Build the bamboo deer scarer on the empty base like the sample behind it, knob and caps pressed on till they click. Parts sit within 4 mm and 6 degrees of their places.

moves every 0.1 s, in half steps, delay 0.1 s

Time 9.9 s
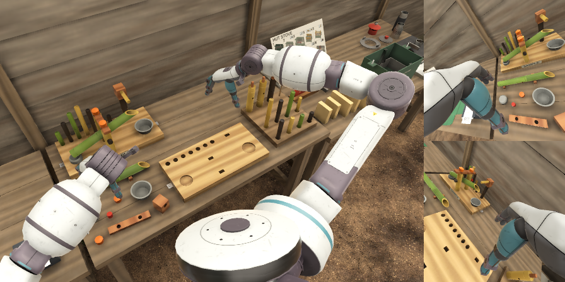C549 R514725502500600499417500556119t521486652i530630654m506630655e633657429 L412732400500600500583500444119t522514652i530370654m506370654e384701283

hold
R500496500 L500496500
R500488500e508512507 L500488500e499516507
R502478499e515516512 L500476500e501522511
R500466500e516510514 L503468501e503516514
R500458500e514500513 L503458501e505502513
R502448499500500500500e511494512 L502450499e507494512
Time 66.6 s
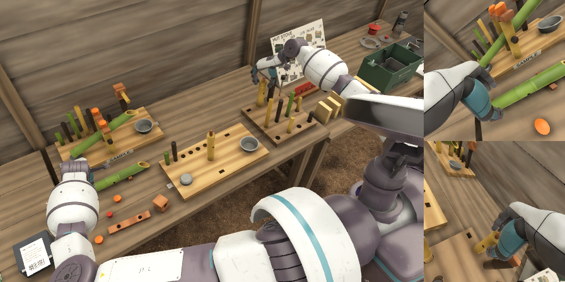C549 R566756565500600500410500544045t521525653i530590655m506591654e652702462 L378779435501600501554501416062t521483653i530401655m505401655e429699307

Rt500504500i500495500m500495500
Rt500504500i500495500m500495500
Rt500504500i500495500m500495500
Rt500504500i500495500m500495500
Rt500501500i500499500m500495500
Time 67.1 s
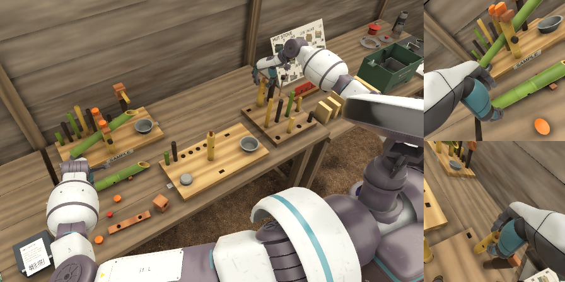C549 R566756565500600500410500544032t521531653i530583655m506583654e652702462 L378779435501600501554501416062t521483653i530401655m505401655e429699307

Rt500499500m500495500
Rt500506499i500495499m500499499
Rt501517496i500489497m500497498
Rt501521495i500487497m501496498
hold
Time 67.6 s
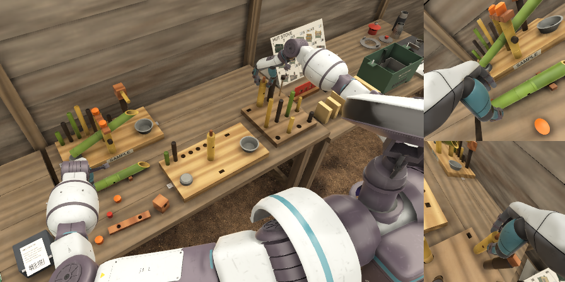C549 R566756565500600500410500544028t521532653i530581655m505580654e652702462 L378779435501600501554501416062t521483653i530401655m505401655e429699307

R500488500i499487496m500494498
R500470500t502518495
R500456500
R501456497e508476507
R496464488t502521494i500486496m501493497e512482505
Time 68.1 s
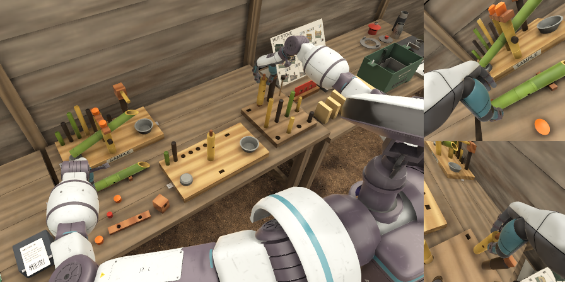C549 R566751565500600500410500544026t521533653i530580655m505580654e653701462 L378779435501600501554501416062t521483653i530401655m505401655e429699307

R489466479t503524493i500484495e517492502
R474478455t503526492i499483494m501492497e524508494
R460490428e533520489
R448490410e535522484
R444496398e528524485
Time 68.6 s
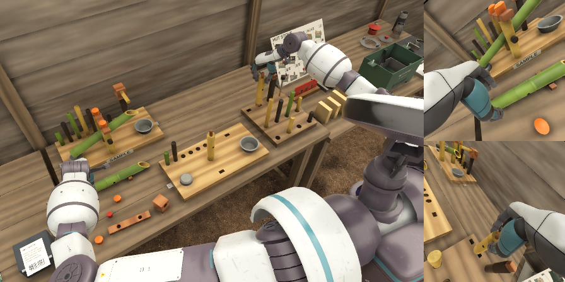C549 R561744557500600501410500544026t521534653i530580654m506580654e659700462 L378779435501600501554501416062t521483653i530401655m505401655e429699307

R443494397e522522486
R443494397e516520487
R441496397e509518491
R441496397
R441498397
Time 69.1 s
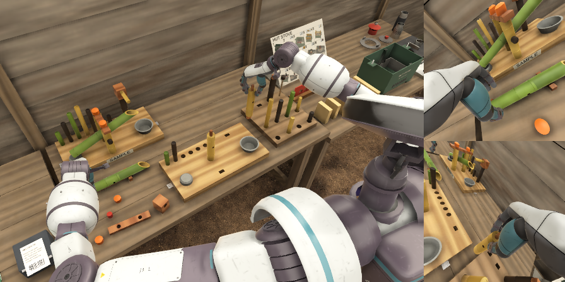C549 R547743531500600501410500544026t521534653i529580654m506580654e665706458 L378779435501600501554501416062t521483653i530401655m505401655e429699307

R443496397
R445498396
R449500394
R450498393
R454498391
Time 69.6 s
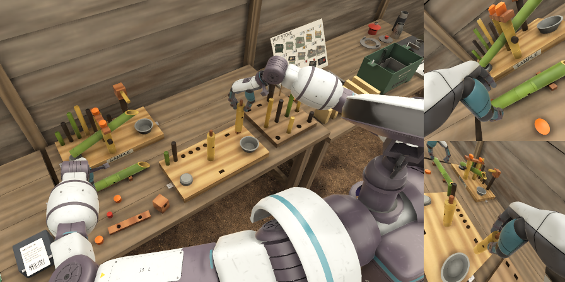C549 R533743505500600501410499544026t521534653i529580654m506580654e663711456 L378779435501600501554501416062t521483653i530401655m505401655e429699307

R457500389
R462502389e480518492
R466504389
R468504388
R466506392
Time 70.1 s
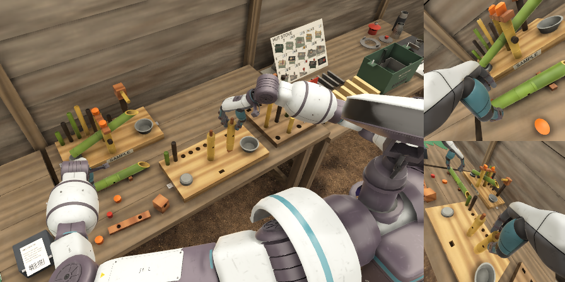C549 R523742477500600501411499545026t521534653i529580654m506580654e658717454 L378779435501600501554501416062t521483653i530401655m505401655e429698307

R464508406
R470512430
R479522457
R489520479
hold
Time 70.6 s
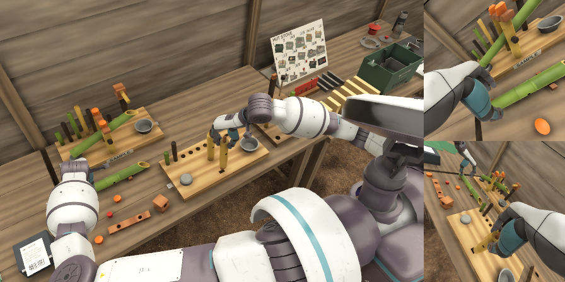C549 R515745456500600501410500544026t521534653i529580654m506580654e650723451 L378779435501600501554501416062t521483653i530401655m505401655e429699307

hold
hold
hold
hold
R500506500500498500500
R498510501
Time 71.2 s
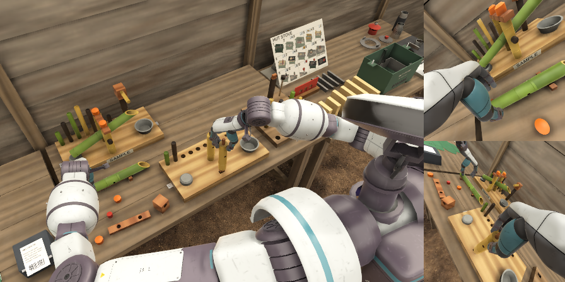C549 R515747455500600500410500544026t521534653i529580654m506580654e650724450 L378779435501600501554501416062t521483653i530401655m505401655e429699307

R498514501500498500500
R498514501
hold
R502504499
hold
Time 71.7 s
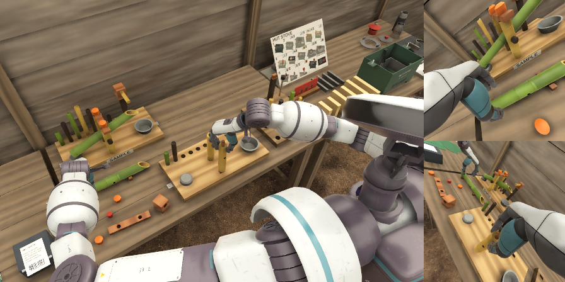C549 R514750456500600500410500543026t521534653i529580654m506580654e650725449 L378779435501600501554501416062t521483653i530401655m505401655e429699307

hold
hold
R499510498
R499522498
R500528500
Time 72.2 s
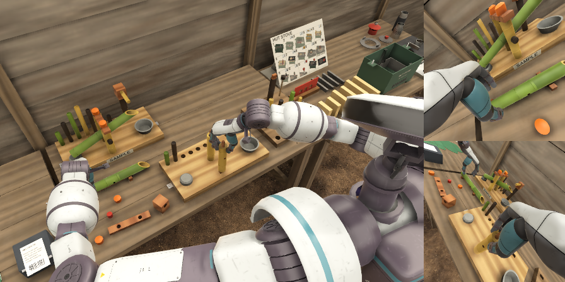C549 R514751455500600500410500543026t521534653i529580654m506580654e650725449 L378779435501600501554501416062t521483653i530401655m505401655e429698307

R499520503
R501510502
R500504500
hold
hold
L500516500
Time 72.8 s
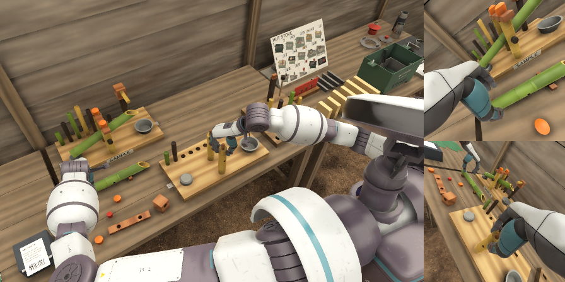C549 R514755456500600500410500543026t521534653i529580654m506580654e651727448 L378779435501600501554501416062t521483653i530401655m505401655e429698307

L501532502501500502500t501493500i500504500m500502500
L501548502t500499500i500502500
L501550502t500495500i500503500
L501546502t500501500i500501500m500502500
L500536500
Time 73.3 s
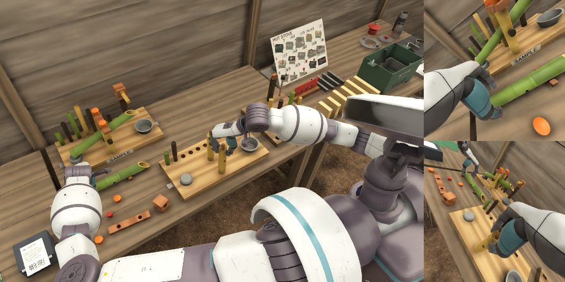C549 R514755456500600500410500543026t521534653i529580654m506580654e651727448 L378788435500600502554501416056t522479653i530404655m506403655e431703310

L500520500t500501500
hold
hold
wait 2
Rt501513497i500491498m500496499 Lt500497500i500504500m500504500
Rt501500500i500499500m500499500 Lt500495500i500505500m500505500
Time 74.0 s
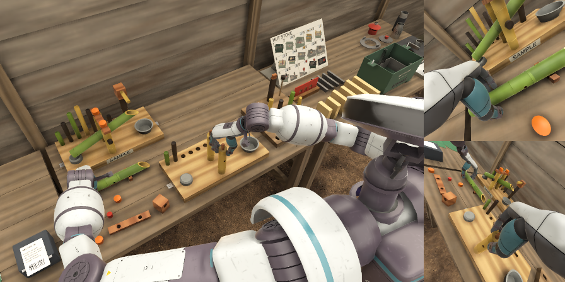C549 R514755455500600500410500543026t521534653i529580654m506580654e651727448 L378792435500600502554502416056t521480653i530404655m506404654e431705310

Rt500499500i500501500m500501500 Li500505500m500505500
R500502500 Lt500496500i500506500m500505500
Rt500500499i500501500m500501500 Lt500497500i500506500m500505500
Ri500501500m500501500 Lt500497500i500506500m500505500
Rt500496500i500505500m500506500 Lt500496500i500506500m500505500
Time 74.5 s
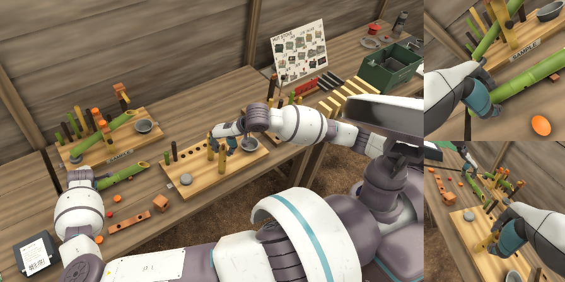C549 R514755455500600500410500543030t522531653i530582655m505581654e651727448 L378792435500600502554502416041t522474653i530413655m506412654e431705310

Rt500493500i500509499m500511499 Lt500496500i500501500m500505500
Ri500507500m500508500 Lt499500500i500499500m500505500
Rt500497500 Lt500499500i500502500m500501500
Lt500490498i500509498m500503499
Rt500501500 Lt501479495i500515496m500505497
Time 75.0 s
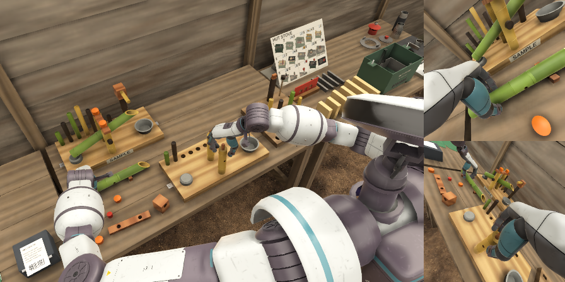C549 R514755455500600500410500543046t521525653i530591655m505591654e651727448 L378792435500600502554502416037t522473653i530415655m506417655e431705310

Lt502473493i499517495m501508497
hold
R500488500 L500490500i499517495m501509497
R500470500e496482514 L500470500m500509497
R500448500 L500456500
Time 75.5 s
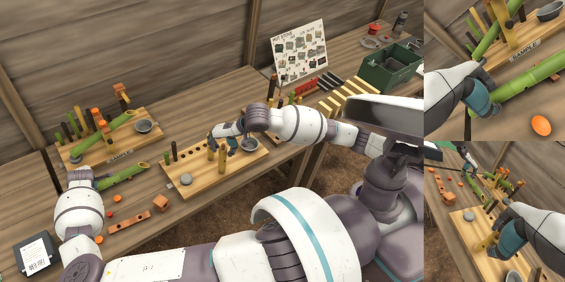C549 R514754455500600500410500543045t521526653i530591655m505591654e651727448 L378792435500600502554502416033t521471653i529418655m506417654e431705310

R502432499 L500458500
R502436499 L512462501503500496500
R502452504 L524456503505500493500e491476482
R509470518499502498500 L548450509509500486500e490472476
R523482540500504500500 L574448511512500480500
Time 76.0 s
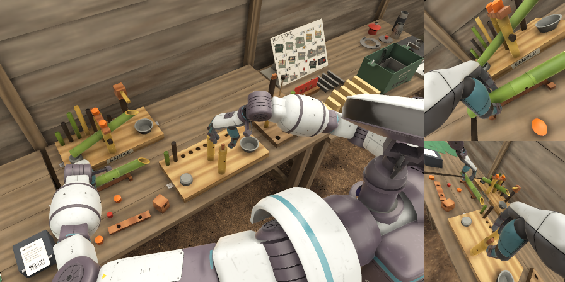C549 R514740456500600500410500543045t521526653i530591655m505591654e649721452 L380781435501600504554502416033t521471653i529418655m506418654e430700307

R538492568500508500500 L591446513515500476500
R550500587500510500500 L601444515516500475500
R557502599500512500500 L603448516515500476500
R559504603500512500500 L605454515513500477500
R558502605500512500500e549476503 L605460515510500481500
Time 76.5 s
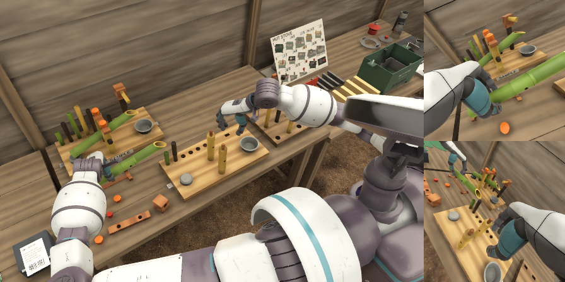C549 R524739472500600500413500549045t521526653i530591655m505591654e658717454 L402768439519597515555502416033t521471653i529418655m506418654e428694298

R557500603500514500500 L609466515509502484500
R557498603500514500500 L611470514509502486500
R559502603500514500500 L612472516507502487500e500500496
R559502603503512501500 L612474516504500491500
R557502603503514501500 L613472517503500494500
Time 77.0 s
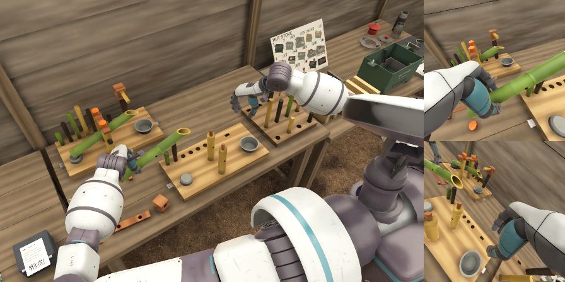C549 R538739499500600499419501559045t521526653i530591655m505591654e668712454 L430760442531593522555502416033t521471653i529418655m506418654e428693294

R557502603502514499500 L615472516502500495500
R559504603500514500500 L612470516
R557502603500512500500e514478506 L612470516
R557502603503512501500 L613470513
R559500604503514501500 L615470516498502501500t503474493i500517495m500508498
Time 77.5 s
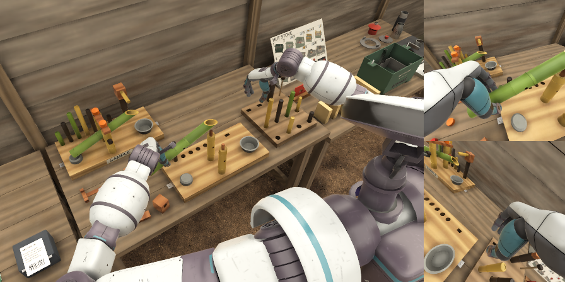C549 R553740525500600499426501567045t521526653i530591655m505591654e672708455 L459753446533591523555501417033t521471653i529418655m506418654e430699298

R560504602502514499500 L614474519497502504500e516544560
R559502603502512499500 L607482527495500507500e519548576
R555500604502512499500 L593490535492500511500
R555502604500514500500 L570502533492500511500
R555506604500514500500 L543516522493502508500
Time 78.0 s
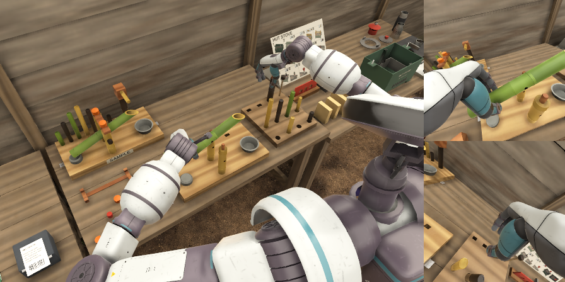C549 R568740551500600499434500575045t521526653i530591655m505591654e671703458 L486748451528594520555502417032t521471653i530418655m505418654e434711314

R558510601503512501500 L519518510
R562512596504512500500 L504510503
R568522586504510498500
R574538576502508499500
R570550560e487492505
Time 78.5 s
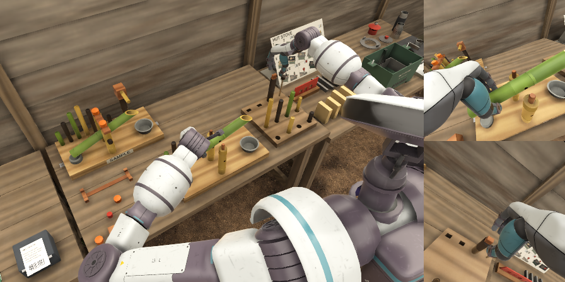C549 R585744577500600499442501582045t521526653i530591655m505591654e662698462 L491750454525595517554501416032t521471653i530418655m505418654e438716321

R553556540502504499500
R531548520
R513540507
R503536501
R500538500
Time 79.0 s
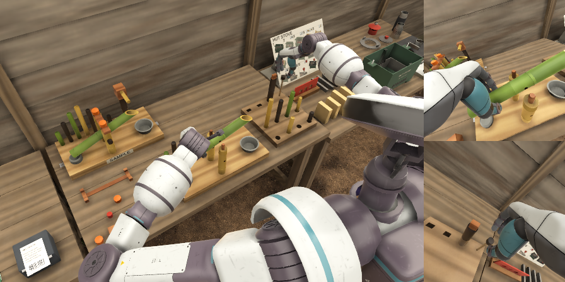C549 R595756585500600499444500583045t521526653i530591655m505591654e659699462 L491751454525595517554501416032t521471653i530418655m505418654e438715321

R499536498
hold
hold
hold
hold
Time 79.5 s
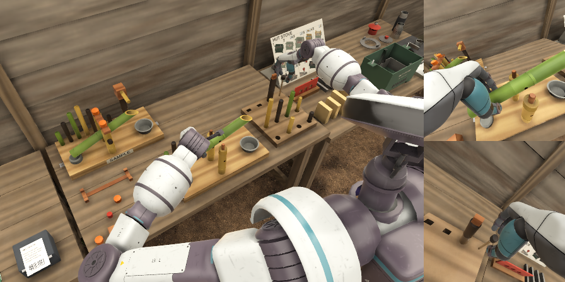C549 R595761585500600500444500583045t521526653i530591655m505591654e659701461 L491750454525595517554501416032t521471653i530418655m505418654e437715321

hold
hold
hold
Rt500502500i500496500m500496500
Rt500504500i500495500m500495500
Ri500495500m500495500
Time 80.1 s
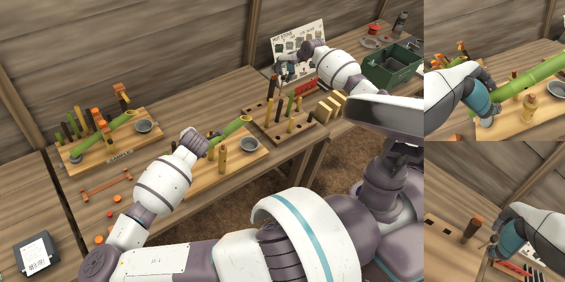C549 R595761585500600500444500583044t522526653i530590655m505590654e659701461 L491751454525595517554501416032t521471653i530418655m505418654e438715321

Rt500503501i500495500m500495500
Rt500503500i500495500m500495500
Rt500503500i500495500m500495500
Rt500505500i500495500m500495500
Ri500495500m500495500
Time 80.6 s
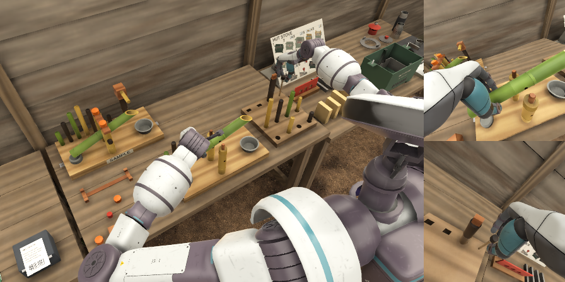C549 R595761585500600500444500583030t522531653i530581655m505582654e659701461 L491751454525595517554501416032t521471653i530418655m505418654e438715321

Rt500504500i500494500m500495500
Rt499504500i500494500m500495500
Rt499505500i500494500m500495500
Rt500505500i500494500m500495500
Rt501500500i500499500m500495500
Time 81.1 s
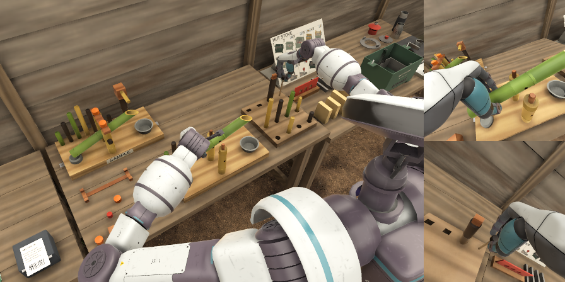C549 R595761585500600500444500583016t521537653i530573655m505574655e659701461 L491751454525595517554501416032t521471653i530418655m505418654e438715321

Rt500502499i500497499m500499499
Rt501512497i500492497m501498498
Rt501522494i500486495m501496497
Rm501495498
Rt502519494m500494498
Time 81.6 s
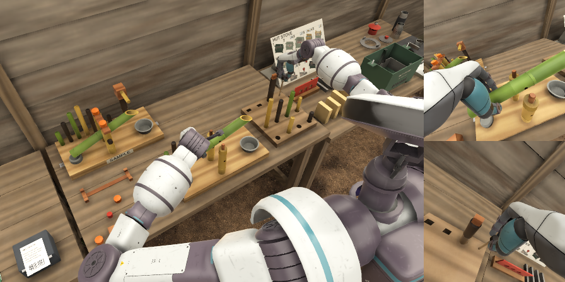C549 R595761585500600500444500583013t521539653i530571655m506572654e659701461 L491751454525595517554501416032t521471653i530418655m505418654e438716321

R500490500t502519494i499486495 L500506500503500501500
R502470499m500493497 L500522500504500500500
R502456499t503520494 L500536500
R500452500i499485494 L500544500
R502462490t503522493i499484494m501493497 L500548500502500499500
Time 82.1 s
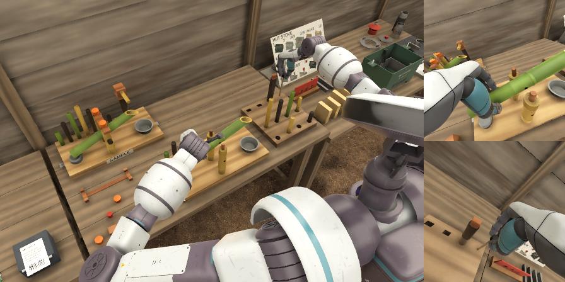C549 R595756585500600500444500583011t521540653i531571655m505571654e660700462 L491754455525595519554502416032t521471653i530418655m505418654e438717320

R504466473498500501500t503524492i498482493m501492497 L500550500e507514492
R514472445496500500500t504525491 L500548500e507512492
R521476416 L502546499e508514494
R532478397e618512454 L502542499
R542486387503500501500e627510445 L501538497
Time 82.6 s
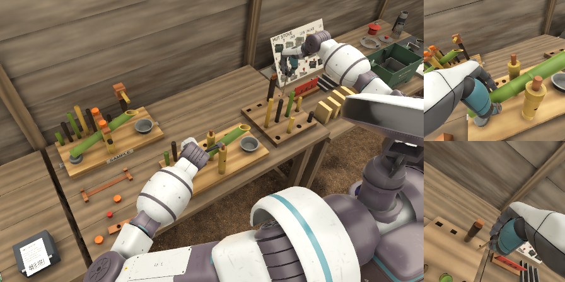C549 R597748575500600499445501583011t521540653i530571655m506571654e673700458 L491767455525595519554503416032t521471653i530418655m505418654e440721318

R548486389507496501500e629502436 L499524498
R550484390510492502500e628494430
R544490386517490502500e625488425 L499504498
R531488382524488503500e623480420
R506490379529484503500
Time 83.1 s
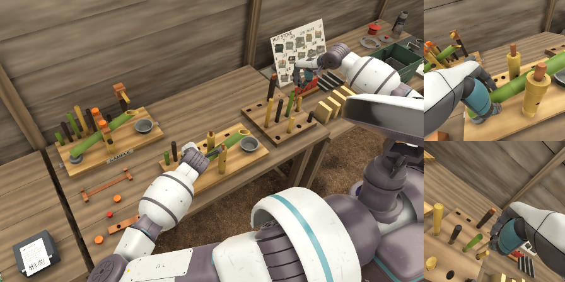C549 R609744545500599511441491580011t521540653i530572655m506571654e711700437 L491773455525595519554503416032t521471653i530418655m505418654e442723317

R477496379530482502500
R451500386533480503500
R437504393533480503500
R432512396533482503500
R431518399533482503500
